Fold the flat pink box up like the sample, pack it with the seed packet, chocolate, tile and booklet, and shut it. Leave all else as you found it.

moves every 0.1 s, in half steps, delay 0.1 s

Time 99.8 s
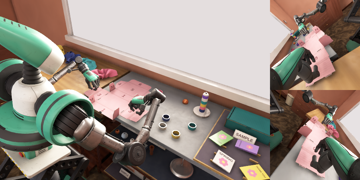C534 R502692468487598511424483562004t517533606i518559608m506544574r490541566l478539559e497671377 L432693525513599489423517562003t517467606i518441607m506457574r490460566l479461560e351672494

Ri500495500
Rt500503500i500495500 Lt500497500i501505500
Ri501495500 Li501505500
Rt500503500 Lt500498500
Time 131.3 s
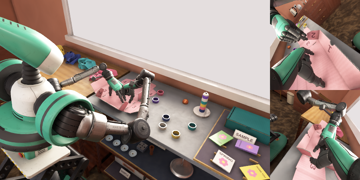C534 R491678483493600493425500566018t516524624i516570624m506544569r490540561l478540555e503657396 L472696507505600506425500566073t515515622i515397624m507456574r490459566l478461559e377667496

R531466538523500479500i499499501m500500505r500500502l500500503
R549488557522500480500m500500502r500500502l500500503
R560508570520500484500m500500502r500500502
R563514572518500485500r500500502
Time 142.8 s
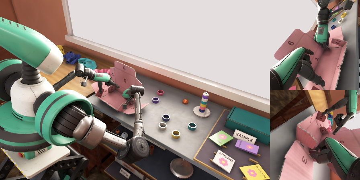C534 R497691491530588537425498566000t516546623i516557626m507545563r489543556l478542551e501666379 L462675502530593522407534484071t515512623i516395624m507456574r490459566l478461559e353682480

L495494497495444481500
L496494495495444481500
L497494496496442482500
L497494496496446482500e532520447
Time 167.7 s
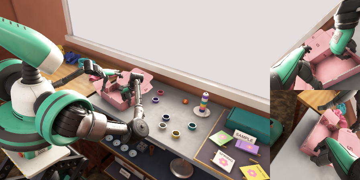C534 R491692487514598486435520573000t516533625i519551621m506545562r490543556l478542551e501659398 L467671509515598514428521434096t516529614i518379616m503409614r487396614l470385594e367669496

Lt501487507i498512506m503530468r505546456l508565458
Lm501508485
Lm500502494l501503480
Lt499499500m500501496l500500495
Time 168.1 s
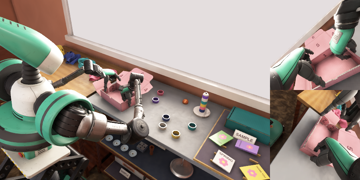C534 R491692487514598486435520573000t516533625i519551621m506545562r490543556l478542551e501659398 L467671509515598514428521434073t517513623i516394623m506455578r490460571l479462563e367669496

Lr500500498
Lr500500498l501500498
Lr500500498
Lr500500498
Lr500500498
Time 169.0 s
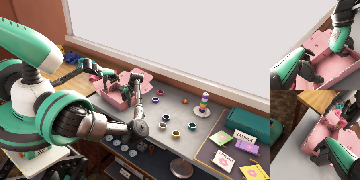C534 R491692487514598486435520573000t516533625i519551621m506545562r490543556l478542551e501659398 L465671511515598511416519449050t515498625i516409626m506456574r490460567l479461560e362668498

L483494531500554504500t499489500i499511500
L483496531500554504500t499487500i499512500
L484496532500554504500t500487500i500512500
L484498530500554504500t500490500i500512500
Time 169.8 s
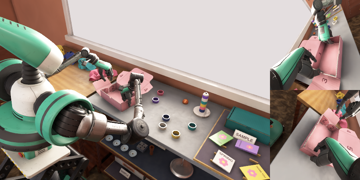C534 R491692487514598486435520573000t516533625i519551621m506545562r490543556l478542551e501659398 L457668523512599500403512521011t515473625i515437626m506456574r490460567l479461560e357658506

L484498530502554505500t501490497i502512496m500500498r500499498l500499499
L483500531500554504500t500497500i500501500m500500501r500500499l500499500
L481500535500554504500t500495499i500504499m500501500r500500499
L474502543500554504500t501489497i502509497m500500498r500500497l500500498
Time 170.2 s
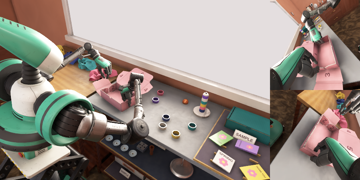C534 R491692487514598486435520573000t516533625i519551621m506545562r490543556l478542551e501659398 L453668529508600496418509556002t515467624i516442625m506457574r490460566l479460559e364652509

L458506559501546503500t500502501i500498501m499500500r500500501l500501500
L437516580498530499500t500497499i500502499m500500499r500500499l500500499
L423532594496514495500t499506502i498491502m500500502r500500502l500500501
L420554595492504493500
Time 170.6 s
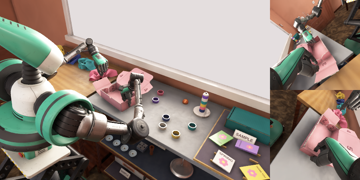C534 R491692487514598486435520573000t516533625i519551621m506545562r490543556l478542551e501659398 L441670543508599492433511573000t516464623i516445623m506457573r490460565l478461558e368645511

L436556574492502493500i499494502
L466534541
hold
hold
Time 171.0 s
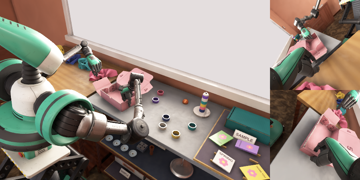C534 R491692487514598486435520573000t516533625i519551621m506545562r490543556l478542551e501659398 L432677553511599488434516574005t515467624i516439625m506456574r490460566l478461559e368643512

hold
R503516499499498502500
R503508499502498505500
R503502499503498506500
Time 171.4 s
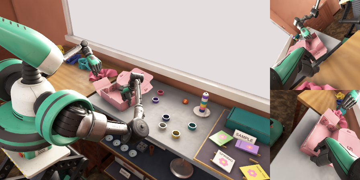C534 R491691487513598487434519573000t516533625i519551621m506545562r490543556l478542551e501659397 L432677553511599489434515574005t515467624i516439625m506456574r490460566l478461559e368643512

R503498499504498505500 L500502500500498500500
R501498498503496504500 L486500492498494499500
R499498497502492501500i502482490 L472500484498490499500
R498500499500490500500 L463498480498488499500
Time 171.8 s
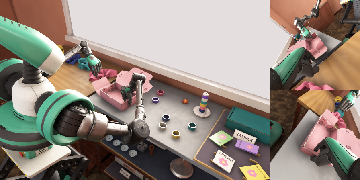C534 R492691487511599489431515571000t516534625i518552621m506546562r490543556l478542551e502659397 L430677552511599489431516571005t515467624i516439625m506456574r490460566l478461559e363646511

R498500499500488500500 L464498478498488499500e434522491
R500500500500488500500 L470500476498490499500
R500500500500488500500 L475500475498490499500
R500500500500490500500 L478500474500490500500
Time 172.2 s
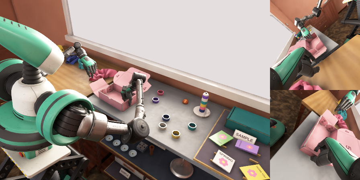C534 R492691487512599490426516565000t515534625i518552621m506546562r490543556l478542551e502658398 L423677547513599489426517565005t515467624i516439625m506456574r490460566l478461559e350651509

R500502500500490500500 L479500477500490500500
R499508502498494499500 L486500483
R499514502497498496500
R499518502496500495500
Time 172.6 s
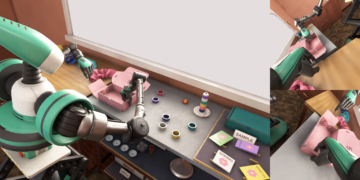C534 R492691487514598490423517562000t515534625i518552621m506546562r490543556l478542551e501658399 L421677543514599490423517562005t515467624i516439625m506456574r490460566l478461559e344652507

R500524500494500494500
R500524500
L501502503
hold
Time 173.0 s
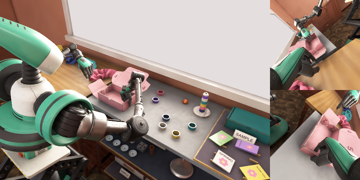C534 R492692487517598488424521561000t515534625i518551621m506546562r490543556l478542551e501657401 L420677543514599489423517562005t515467624i516439625m506456574r490460566l478461559e344652507

hold
hold
hold
L500500504
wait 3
L503532504491498491500
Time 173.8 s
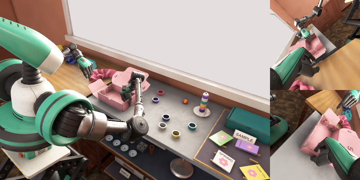C534 R492692488517598488424521561000t516534625i518551621m506546562r490543556l478542551e501657401 L420677543514599489423517562005t515467624i516439625m506456574r490460566l478461559e344652507

L504566505482498479500
L506586506478500474500
L509580505480500475500
L517550494488500484500
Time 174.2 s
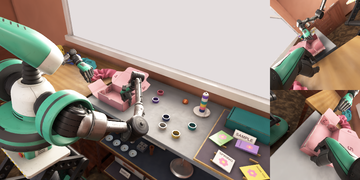C534 R492692488517598488424521561000t516534625i518551621m506546562r490543556l478542551e501657401 L421689543527594478427535559005t515467624i516439625m506456574r490460566l478461559e346659504

L528518483
L532498479500500500500
L532494479
L531496476501500503500
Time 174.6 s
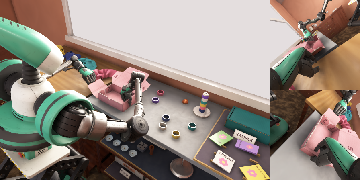C534 R492692488517598488424521561000t516534625i518551621m506546562r490543556l478542551e501657401 L426692540532591475428540557004t515467624i516439625m506457574r490460566l478461559e348662502

L534502476503500506500
L534506476506500510500e500500500
L530506478506500510500t500502500i499497500
L525502484503500504500
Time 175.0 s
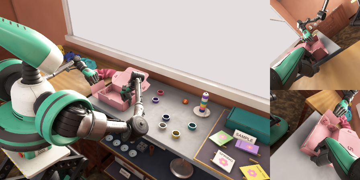C534 R492692488517598488424521561000t516534625i518551621m506546562r490543556l478542551e501657401 L432692535528593478427536558004t515467624i516439625m506457574r490460566l478461559e348662502

L519496490496500495500t500503500i500497500
L514484492491500488500t500504500i500496500
L514476492486500483500t500503500i500497500
L517470489484500480500t500505500i499495500
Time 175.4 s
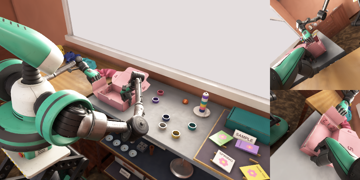C534 R492692488517598488424521561000t516534625i518551621m506546562r490543556l478542551e501657401 L436690532533591475429541557010t515471624i516436625m506457574r490460566l478461559e349664501

L520470488482500479500t500502500
L520468488484500480500t500505500i499491500
L524470486485500482500t500502500i499492500
L530474480487500486500t501506500i500487500
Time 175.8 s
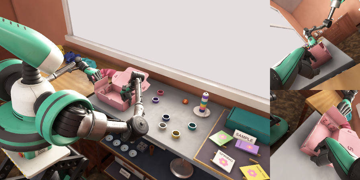C534 R492692488517598488424521561000t516534625i518551621m506546562r490543556l478542551e501657401 L440683528545582464436558551016t515475624i515433625m506456574r490460566l478461559e351666499

L535482474491500491500t501503500i500491501
L543498469496500495500t500507500i500488500
L547512469500500500500t500503500i500493500
L537516475509500509500i500495500
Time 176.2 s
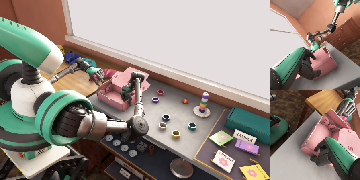C534 R492692488517598488424521561000t516534625i518551621m506546562r490543556l478542551e501657401 L448680522550577460440564548027t515481624i515421625m506456574r490460566l478461559e355669497

L524510486516500520500
L516510493519500527500i500501500
L513510493519500527500t500497500i500501500
L509512496520500525500t500495500i500508500
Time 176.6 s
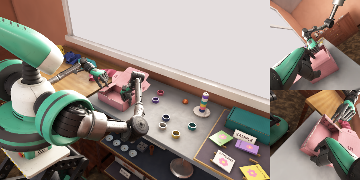C534 R492692488517598488424521561000t516534625i518551621m506546562r490543556l478542551e501657401 L452682519539587469432549554029t515482624i515419625m506456574r490460566l478461559e356666500

L508512498519500524500t500496500i500510500e499478518
L507512499517500523500t500499500i500504500
L504512500517500523500t500491498i501511499m500500498r500500498l501500499
L504512500518500521500t501481495i502519496m500500497r500500497l501500497
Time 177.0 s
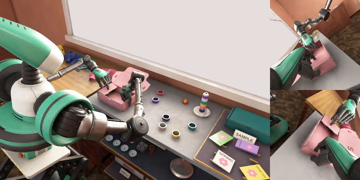C534 R492692488517598488424521561000t516534625i518551621m506546562r490543556l478542551e501657401 L452684519523595481425530560022t515478624i515424625m506456574r490460566l478461559e356662503

L504512500516500520500t501486497i502514498m500500497r500500497
L505512498515500522500t501494499i501506499m500500497r500500497
L505514498517500523500t500499501i500500501m500500497l500499498
L505516498517500523500r500499498
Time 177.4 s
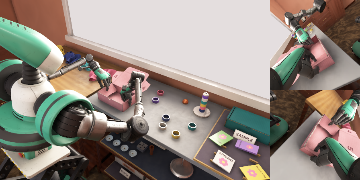C534 R492692488517598488424521561000t516534625i518551621m506546562r490543556l478542551e501657401 L452686519508599493422511562009t515468622i516433624m506456570r490460562l479460556e359659505

L505518498515500522500t500498500m500500499r500499499
L505520498515500522500i500502500r500499500l500500501
L505520498517500523500
L505520498519500524500l500501500
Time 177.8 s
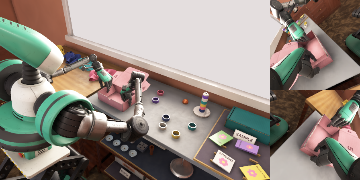C534 R492692488517598488424521561000t516534625i518551621m506546562r490543556l478542551e501657401 L452689519493600505422491562010t515469623i516432625m506456569r490459561l478460555e364656506

L505520498519500527500t501494499i500505499m500500499r500499499l500500499
L505520498521500528500t501492499i500506499m500499498r500499498l500500498
L505518498520502525500m500500497r500500497l501499498
L502516501514502517500t501493499i500503500m500500497r500500497l501499498
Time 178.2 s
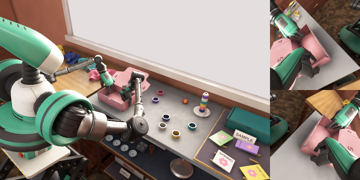C534 R492692488517598488424521561000t516534625i518551621m506546562r490543556l478542551e501657401 L452691519476595520426468559010t515470624i515434624m506456567r490458560l478460554e370654507

L500516504504500509500t501494498i500501500m500500497l500499498
Lt501495499i500499501m500499499l500500499
Lt501496499m500500502r500500501l500501501
Lt501492498i501502500m500500503r500500502l501501502
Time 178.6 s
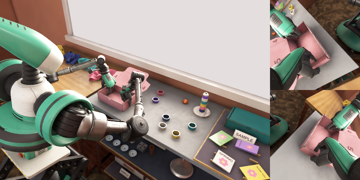C534 R492692488517598488424521561000t515534625i518551621m506546562r490543556l478542551e501657401 L453691519471593523427463558013t516472624i515432625m506456565r490458558l478459552e372653507

L497510505t501482495i502514497
L496510507t501481494i502515496
L495508509t501481494i502517495
L493508508t502481494i503518495r500500499
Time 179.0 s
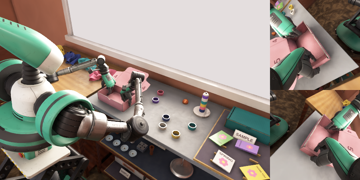C534 R492692488517598488424520561000t515534625i518551621m506546562r490543556l478542551e501657401 L452691519471593523427463558011t515470624i515432625m506456567r490458560l479460554e371653507

L493508508t502480494i503519495m500500499l500500499
L495506509t502480493i503520494
Lt502480493i503521493l500499499
hold
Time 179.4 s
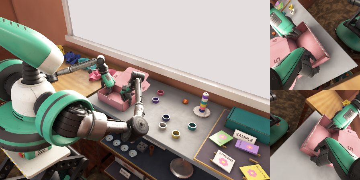C534 R492692488517598488424521561000t515534625i518551621m506546562r490543556l478542551e501657401 L451691520471593523427463558006t516466623i515434624m506456566r490459559l479460553e371653507

Lt502480493i504521493m500500499r499499499
Lt502480492i504520493l500500499
Lt502479492i503518493
L502502501497500498500t502477490i502517493m500500499r500500499
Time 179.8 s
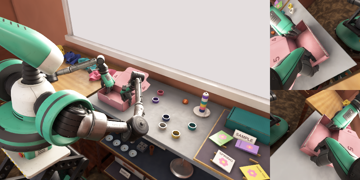C534 R492692488517598488424521561000t516534625i518551621m506546562r490543556l478542551e501657401 L451691520470593524428462558000t516462622i517442623m507456565r490458558l478459553e371653507

L499500502489500487500t502476490i502518493
L498496503481500476500t503475488i503520491m500499499r500499499
L497494505477500471500t503473487i504522490m500500499r500499499l500499499
L496494507477500471500t504471486i503523489m500500499
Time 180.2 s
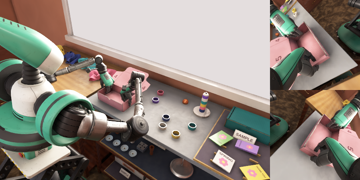C534 R492692488517598488424521561000t516534625i518551621m506546562r490543556l478542551e501657401 L451691520481597516424475560000t516462623i520443623m507455564r490457557l478459552e365655507

R501522498 L497496505481500476500r500500499
L499496506486500483500r500500499
L501498507489500487500
L501500507491498488500
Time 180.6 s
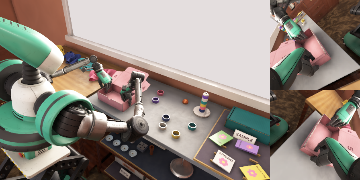C534 R491692488517598488424520561000t515534625i518551621m506546562r490543556l478542551e501657401 L451690520495600504422494563000t516462623i516443623m506454563r490457556l478458551e361658506

L500500504493498492500
hold
hold
hold
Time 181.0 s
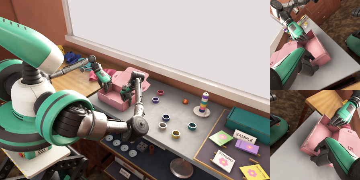C534 R491692488517598488424520561000t516534625i518551621m506546562r490543556l478542551e501657401 L451690520500600501422499562000t516462623i516444623m506454563r490457556l478458551e360659505

L501508503497500498500
L501516503
L503520502
L503526502499500502500t504470485i504521490
L504534500503500506500t504471485i504520490
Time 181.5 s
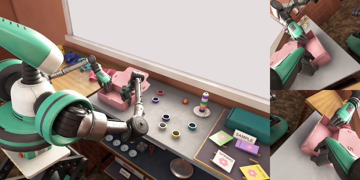C534 R491692488517598488424520561000t515534625i518551621m506546562r490543556l478542551e501657401 L451691520501600501422500563000t516462623i516444623m506453562r490457556l478458551e360659505

L505538498505498512500t503471486i505522488
L505540498503498511500
L505542498501500510500
L504542500502500508500
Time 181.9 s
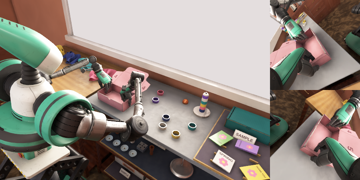C534 R491692488517598488424521561000t515534625i518551621m506546562r490543556l478542551e501657401 L451691520496600505422494562000t516463623i517445622m507454560r490457556l478458551e362658505

L504544500502500508500
hold
L503542499
hold
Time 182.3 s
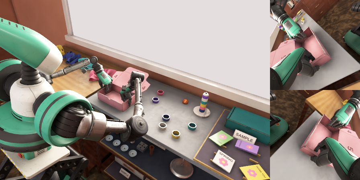C534 R491692487517598488424521561000t515534625i518551621m506546562r490543556l478542551e501657401 L451692520494599508422490562000t516464623i517446622m507455559r490457556l478458551e362658505

Li504520491
R503522499499500502500t503527489i502487494 L502540501t502476490i503515493m500500502
R503516499502500505500t501510497i501495498 L502532501t501492497i501505498m500500501
R501510498505500512500t500499500i499500500 L499522502495500504500t500501500i500499500
R502506497507498516500t500499500i499501500 L499512502495500502500t500501500m500500501
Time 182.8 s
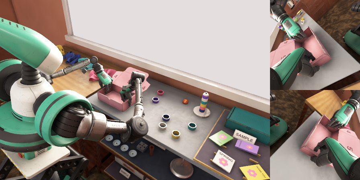C534 R491692488514599490423517562002t515532625i518552621m506546562r490543556l478542551e501658400 L452692520493599508422490562001t516466624i517446622m507455558r490457556l478458551e362658506

R504500497510500515500t500499500i499502500 L498502503t500501500i499497501
R505496496508500511500t500500499i500503500 L496498503497500498500i499497500
R506494494505500507500t501496499i500508501m500499501r500499501l500499501 L496496503495500497500t500507500i499491501m500501502r500501502l500501501
R505496496505502507500t501487499i499518504m500497505r500499502l501497503 L496496503494500494500t499513500i499481502m500502507r500502504l501502505
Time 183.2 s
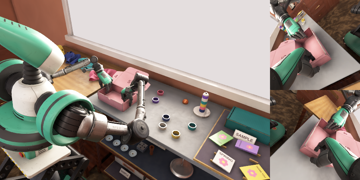C534 R491691487506600496422508562006t515530624i518556621m506546563r490543556l478541551e501660397 L451691520494600505422492562006t516468624i516441622m507455560r490457557l478458551e362658506

R504496497506502506500t500488500i498519504m500496508r500498506l500499504 L496496503494500494500i499482503m500503512r500501503l500501503
R504496497504500505500t500493500m500499508r500499504l500499503 L496496503496500495500i499490502m499501515r500501507l501502504
R504496497503500506500t499500500i499504501m500500508r500497504l500500505 L497496501496500495500t500503501i500499501m499499513r500501505l501502503
R504488497504500509500t500498500i499504500m500500508r500498503 L497488501494500494500t500504501i500499500m499498510r500501505
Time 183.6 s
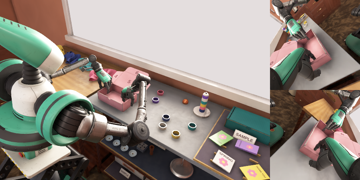C534 R492689487502600499422502562025t515519624i516574625m506543570r490540561l478539555e502660395 L451689520499600502422498562024t515480624i515425625m506458573r490460564l479461556e360658505

R504474497506500510500t500499500i499502500m500501508r500499503l501500504 L496476503493500492500m500497509r500500502l500500502
R504458497507500508500t500495500i499505500 L496462503493502492500t500505500i500496500
R502450497506500506500m500501500r500501501 L496450500494502494500m500499498r500500501
R502446497503500504500r500501501 L497446501m500501494l500500501e500480512
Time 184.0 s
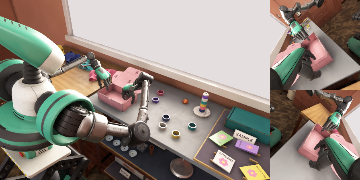C534 R492681487497600504422495562030t515515624i515578625m506544577r490539564l479539559e503659394 L450682521504600497422505563032t515485625i515422625m506455580r490460566l478461558e359657506

R505444496503500504500i500502500m500500497r500501501 L494442503497500496500t500502500i500498500e498478512
R516424488505502507500t500493500i500507500r500500501 L479426513495498493500t500507500i500493500e489476512
R526408478506504510500t500488500i500512500 L460406523491494491500t500512500i500488500e475474511
R525414475503512506500t500486500i500513500 L432410524492484489500t500513500i500487500e442478506
